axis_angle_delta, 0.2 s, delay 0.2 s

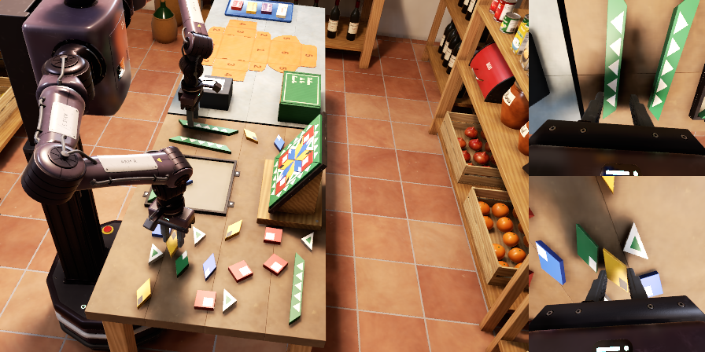R 302 -326 39, 0 0 -100, -94 35 0, 33. L 293 221 44, 0 0 -100, -20 -98 0, 43. Base. Camera 475 -1185 1073, 5 74 -67, 100 0 7

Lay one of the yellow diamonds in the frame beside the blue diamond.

right position: -0.5 7.7 2.2; rotation: 0.01 0.00 1.00 16.1; gripper: 2.7
left position: 0.0 0.0 0.0
base: 0.0 0.0 0.0
